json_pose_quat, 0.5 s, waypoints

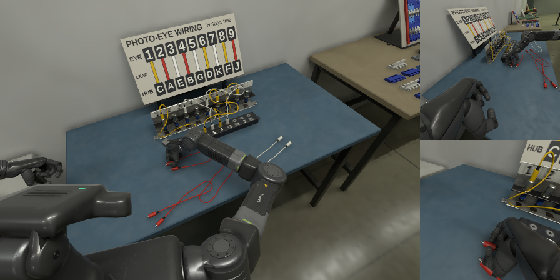R 533 -98 1, -26 40 -88, 94 31 -14, 2, tips 17 34 106, 18 58 108, 6 43 74, -10 40 66, -22 39 59. L 431 269 162, -27 -39 -88, -82 57 0, 8, tips 17 -30 106, 18 -64 108, 6 -43 74, -10 -40 66, -21 -40 59. Base. Camera -78 -198 785, 67 -10 -74, -21 -98 -6
{"right": {"position": [0.533, -0.098, 0.001], "rotation": [0.231, -0.583, -0.774, -0.083], "gripper": 0.002, "thumb": [0.017, 0.034, 0.106], "index": [0.018, 0.058, 0.108], "middle": [0.006, 0.043, 0.074], "ring": [-0.010, 0.040, 0.066], "little": [-0.022, 0.039, 0.059]}, "left": {"position": [0.431, 0.269, 0.162], "rotation": [0.215, 0.448, -0.860, 0.113], "gripper": 0.008, "thumb": [0.017, -0.030, 0.106], "index": [0.018, -0.064, 0.108], "middle": [0.006, -0.043, 0.074], "ring": [-0.010, -0.040, 0.066], "little": [-0.021, -0.040, 0.059]}, "base": [0.000, 0.000, 0.000]}

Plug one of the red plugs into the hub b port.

{"right": {"position": [0.534, -0.100, -0.002], "rotation": [0.237, -0.582, -0.773, -0.081], "gripper": 0.000, "thumb": [0.021, 0.055, 0.094], "index": [0.022, 0.039, 0.096], "middle": [0.006, 0.043, 0.069], "ring": [-0.010, 0.040, 0.060], "little": [-0.021, 0.040, 0.055]}, "left": {"rotation": [0.216, 0.448, -0.860, 0.113], "gripper": 0.009, "thumb": [0.017, -0.029, 0.107], "ring": [-0.010, -0.041, 0.065]}}
